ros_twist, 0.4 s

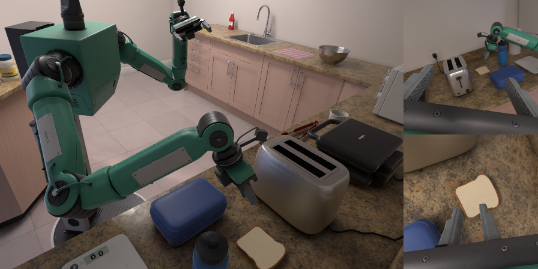R 700 -484 169, 48 0 -88, 45 -86 24, 27. L 489 94 430, 45 -89 -11, -85 -38 -37, 110. Camera 601 -971 648, -5 84 -53, 99 9 5

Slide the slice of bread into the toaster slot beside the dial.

right_twist: {linear: {x: 0.077, y: 0.009, z: -0.118}, angular: {x: -0.42, y: 0.46, z: 0.27}}
right_gripper: {position: 0.027}
left_twist: {linear: {x: 0.000, y: 0.001, z: 0.000}, angular: {x: 0.00, y: 0.00, z: 0.00}}
left_gripper: {position: 0.110}
